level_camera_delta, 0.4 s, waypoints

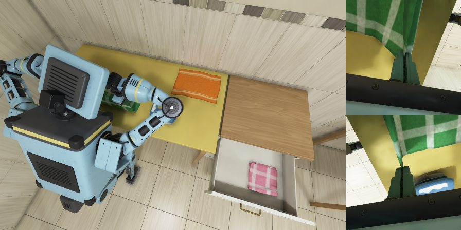R -282 804 468, 1 100 5, 33 -6 94, 2. L -622 826 570, 0 100 1, -33 1 -94, 3. Base. Camera 1787, 0 90 43, 100 1 0

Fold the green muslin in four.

R507480525496500501498 L512475545499500501497 B500500500
